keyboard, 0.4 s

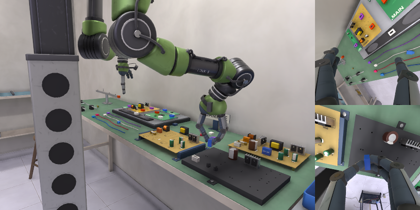R 189 249 678, 2 100 -1, 86 -2 -51, 9, tips 0 -14 145, 12 13 146, -12 12 147. L -184 120 1264, 9 84 54, -14 55 -83, 126, tips 0 75 145, 12 -74 147, -12 -74 147. Base. Camera 342, 0 19 98, 100 -1 0

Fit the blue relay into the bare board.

R> a37 r1 w31 q15 l1 x9
